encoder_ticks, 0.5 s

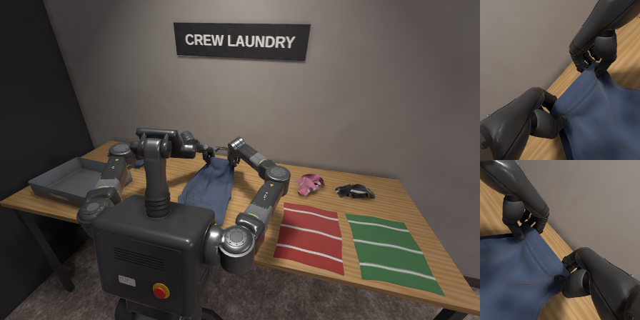R joints 106 17 -89 65 -108 56 -145, 711 -19 81, 7 7 -100, 93 35 9, 0, tips 17 48 121, 22 60 126, 3 57 124, -13 53 122, -28 55 109. L joints 111 29 -98 71 81 -50 29, 711 114 78, 7 -6 -100, -93 34 -9, 1, tips 19 -45 121, 23 -63 126, 4 -59 125, -13 -54 121, -27 -56 109. Torso joints 155. Base. Camera -313 -320 733, 84 20 -50, 25 -97 2
3255,2237,1038,2793,818,2688,397,0,17,48,121,22,60,126,3,57,124,-13,53,122,-28,55,109,3309,2375,935,2860,2974,1480,2376,1,19,-45,121,23,-63,126,4,-59,125,-13,-54,121,-27,-56,109,155,0,0,2048

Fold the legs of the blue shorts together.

3210,2141,1055,2573,893,2678,247,0,20,72,108,20,39,117,4,50,121,-13,52,121,-28,54,109,3249,2289,957,2664,3057,1468,2237,0,20,-70,107,20,-41,118,5,-51,121,-13,-54,121,-27,-56,109,156,0,0,2048
